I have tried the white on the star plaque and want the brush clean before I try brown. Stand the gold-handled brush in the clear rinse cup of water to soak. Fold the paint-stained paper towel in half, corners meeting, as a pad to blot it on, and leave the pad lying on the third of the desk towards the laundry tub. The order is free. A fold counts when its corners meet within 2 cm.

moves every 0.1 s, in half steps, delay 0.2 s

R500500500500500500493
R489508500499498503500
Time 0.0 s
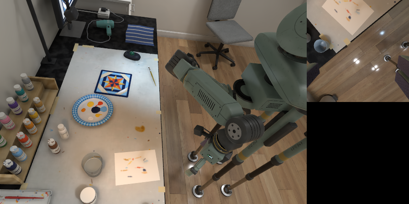C551 R564656316482598505562507578120e548620395

R473522503498494505481
R455540506497488508500
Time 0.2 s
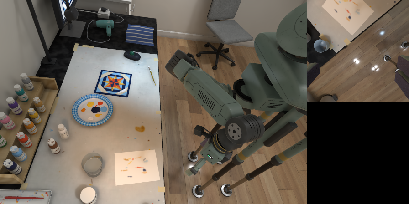C551 R563657316482598505561508578114e548620396

R440552506495484513480
R431560507494482516500
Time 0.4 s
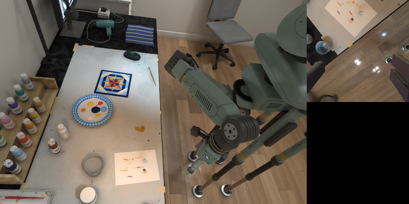C551 R560660316480598504559509580103e547621397

R430560510494480518476
R434558513497478519500e488548544
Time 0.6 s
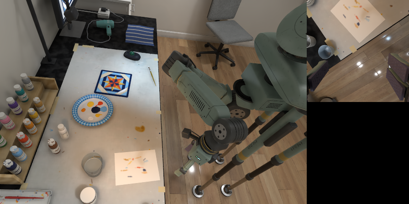C551 R554666317475597500554514583094e546625400

R441554514497478519477
R447552514497476519500
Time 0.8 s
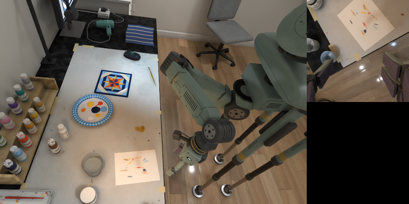C551 R546672318469595496546518587078e544630405

R450550515498474520478
R455546512498474520500
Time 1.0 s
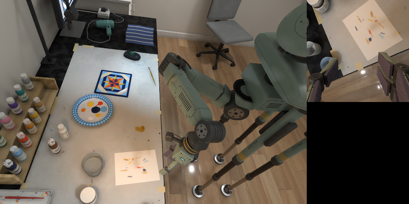C551 R539679320462592492535523591060e543637412

R460544513498474520481
R465540515499472522500
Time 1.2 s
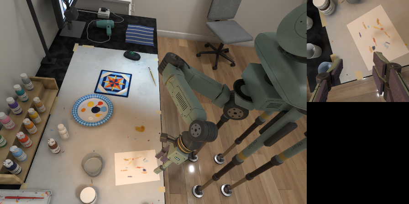C551 R535683321457590488527525593048e544639415

R471536512499470524487
R477534512499468524500
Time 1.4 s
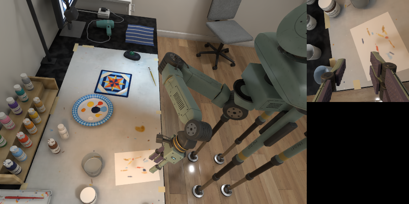C551 R530688322452586483515527595039e544643420

R481532510500468526500
R486524508499472524500
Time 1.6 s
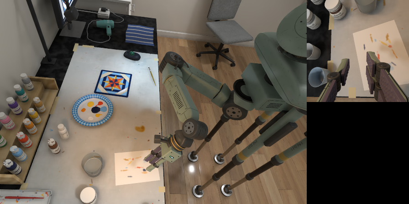C551 R527692323446581477502528596030e546646425

R493516505499478518500
R497510503500486511500
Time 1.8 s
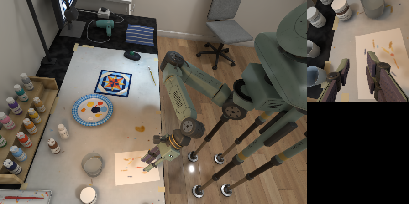C551 R525695324441575469485527595030e549650433

hold
hold
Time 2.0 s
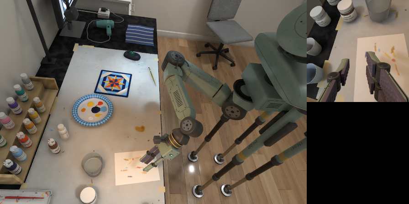C551 R525696325440572466478526594030e550652435

R500502500
R496510495505500491500
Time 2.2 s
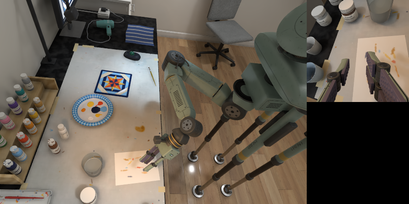C551 R525697325440572466478526594030e550652436

R493520488513500479497
R488528481519500468500
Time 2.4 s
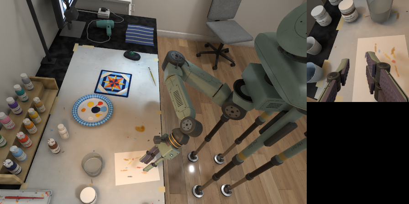C551 R525697325440573466478526594030e550652436

R486534478524498459496
R485538476526498454500
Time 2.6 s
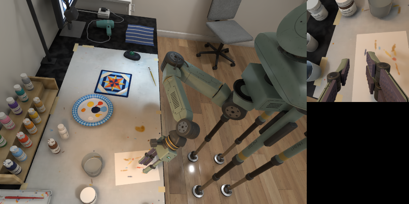C551 R524700323447580470480523595027e549651433

R487540475526498454500
R487540475525498457500
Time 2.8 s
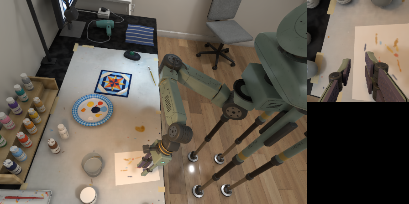C551 R522703321461589478483516597025e546650427

R488542477526498459500
R490542482521498467500
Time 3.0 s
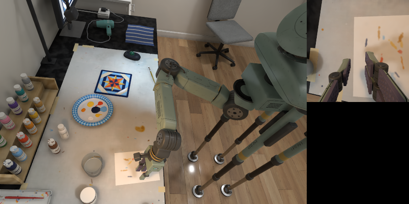C551 R521709317481598489484508598025e541651414

R493544488514500477497
R495540493506500489500
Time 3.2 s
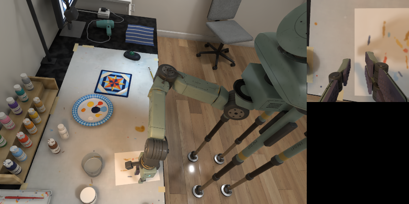C551 R520712316492600496484503599025e539652410

R497534497
R500522500500500500500
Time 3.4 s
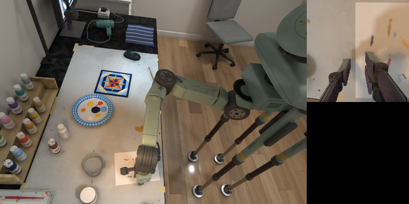C551 R519717315499600500485500599024e538655404

hold
hold
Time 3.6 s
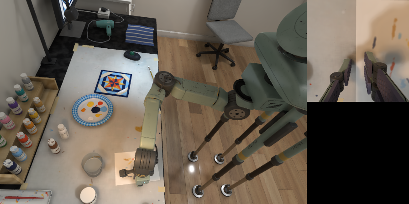C551 R519720314500600500484500599022e537657403

hold
hold
R500502500
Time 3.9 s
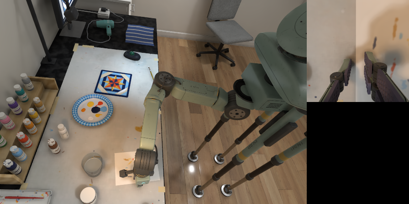C551 R519721314500600500484500599022e537657403

hold
R500506500
hold
R499506503500500500495
hold
R499506507500500500490
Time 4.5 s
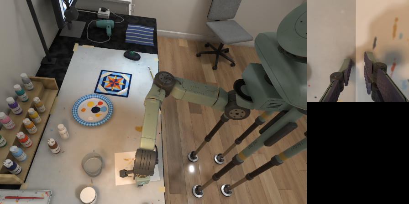C551 R519721314500600500484500599022e537657403

R499506507
R499504507499500498495
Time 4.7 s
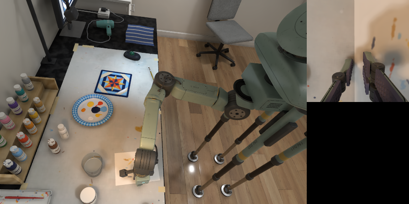C551 R519721315500600501484499599013e537657403

R499504507
R499504507
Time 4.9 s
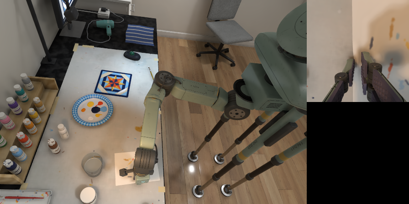C551 R519721316500600500484500599010e537657404

R500506506500500500495
R500506504
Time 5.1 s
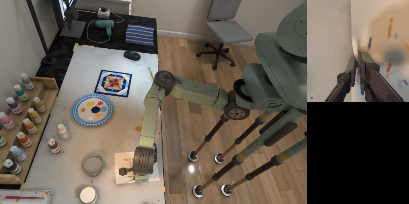C551 R518721316500600500484500599006e538658404

hold
R501504502500500500500
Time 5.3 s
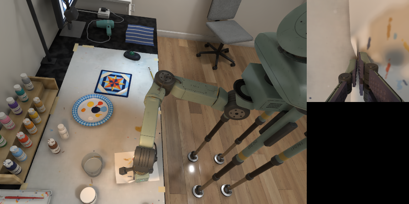C551 R518721317500600500485500599002e538658405

hold
hold
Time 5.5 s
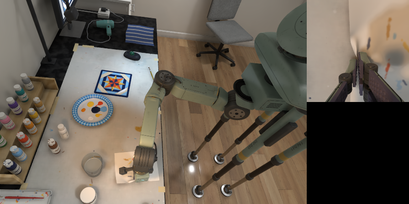C551 R518721317500600500485500599002e538658405

hold
R500504500
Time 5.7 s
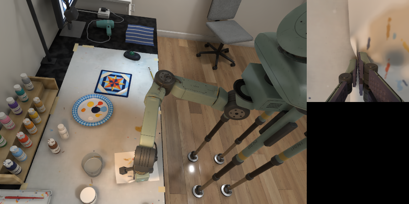C551 R518721317500600500485500599002e538658405

R499498503495500498500
R498484510486500497500
R497468519474500496500
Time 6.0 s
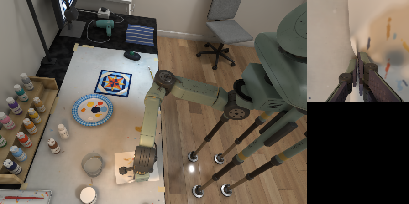C551 R518721317500600500485500599002e538658405

R495456530463500494500
R494458542457500492500
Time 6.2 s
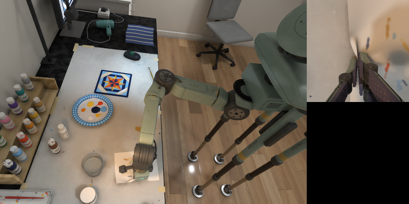C551 R518720318501600496485504599002e538658409

R491466550457500492500
R491476556456500493500
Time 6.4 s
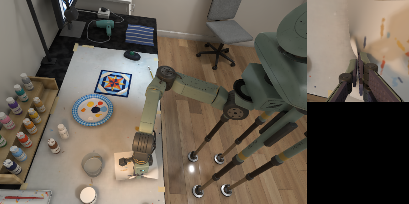C551 R518715321503598483485518597002e541660418

R490486563456500493500
R490500565456500493500
